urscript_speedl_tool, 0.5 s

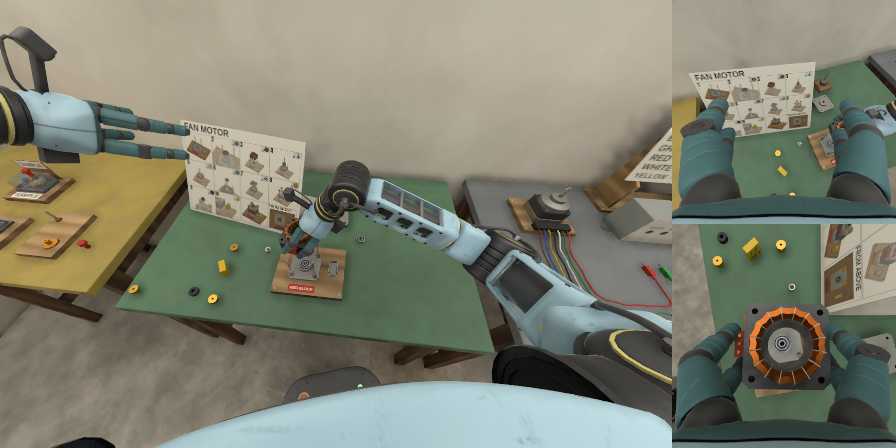R -85 460 313, -49 86 11, 28 4 96, 87, tips 19 -53 131, 19 50 132, -19 49 132, -19 -44 132. L -306 203 344, 35 57 74, 90 0 -43, 112, tips 19 66 131, 19 -66 131, -19 -66 131, -19 66 131. Base. Camera 1442, 0 79 61, 100 0 0

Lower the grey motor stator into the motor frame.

speedl(in_tool([-0.023, -0.014, 0.033, 0.08, 0.10, -0.22]), a=5) # right
rq_move(92) # right
set_thumb([0.000, 0.000, 0.000]) # right
set_index([0.002, 0.000, 0.000]) # right
set_middle([0.002, 0.000, 0.000]) # right
set_ring([0.000, 0.000, 0.000]) # right
speedl(in_tool([0.000, 0.000, 0.000, 0.00, 0.00, 0.00]), a=5) # left
rq_move(0) # left
set_thumb([0.000, 0.000, 0.000]) # left
set_index([0.000, 0.000, 0.000]) # left
set_middle([0.000, 0.000, 0.000]) # left
set_ring([0.000, 0.000, 0.000]) # left
set_base([0.000, 0.000, 0.000])
